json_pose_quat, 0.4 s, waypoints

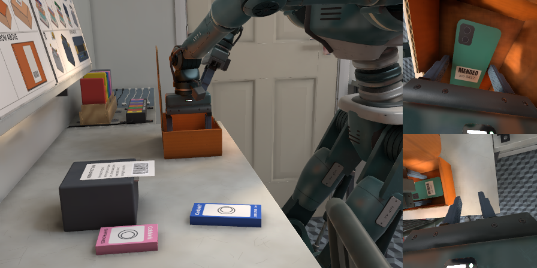R 400 -191 115, 44 11 -89, 0 -99 -12, 36. L 468 -3 15, -1 0 -100, 100 -5 -1, 84. Base. Camera 612 1005 302, -17 -95 -26, -98 18 -3
{"right": {"position": [0.400, -0.191, 0.115], "rotation": [0.060, -0.972, 0.015, -0.225], "gripper": 0.036}, "left": {"position": [0.468, -0.003, 0.015], "rotation": [0.003, -0.726, -0.688, 0.001], "gripper": 0.084}, "base": [0.000, 0.000, 0.000]}

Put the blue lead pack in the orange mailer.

{"left": {"position": [0.466, -0.002, 0.071]}}
